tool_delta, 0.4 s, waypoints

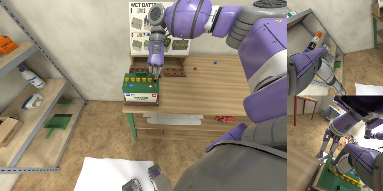R 62 323 367, 0 100 0, -12 0 -99, 0, tips 15 39 124, 16 55 125, 6 45 62, -10 43 56. L -480 273 -15, 0 100 0, 46 0 -89, 96, tips 15 12 123, 21 -106 124, 4 -106 125, -13 -107 122. Base. Head -27 53. Camera 1367, 0 80 60, 100 0 0

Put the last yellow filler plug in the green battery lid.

R498503506500500497501t502512496i502489496m500500500r500499500 L500500500 E500500
